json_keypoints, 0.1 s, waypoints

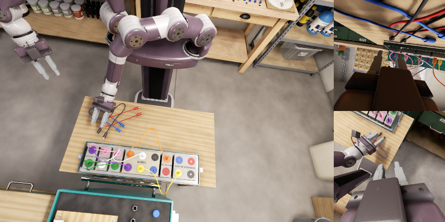R 329 -401 290, 35 28 -89, 60 -80 -2, 30. L 438 -249 69, 82 -24 -52, 28 96 0, 38. Base. Camera 706 28 873, -42 6 -90, -8 99 11
{"right": {"points": [286.8, -434.7, 397.2, 313.6, -381.0, 290.2, 343.7, -421.4, 289.4]}, "left": {"points": [340.3, -220.7, 132.2, 446.5, -220.9, 69.2, 430.3, -277.1, 69.2]}, "base": [0.0, 0.0, 0.000]}

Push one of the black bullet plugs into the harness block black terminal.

{"right": {"points": [287.3, -434.5, 397.1, 314.1, -380.8, 290.1, 344.2, -421.2, 289.2]}, "left": {"points": [359.7, -217.3, 121.8, 458.4, -228.4, 50.0, 441.0, -274.3, 50.0]}, "base": [0.2, 0.1, -0.001]}
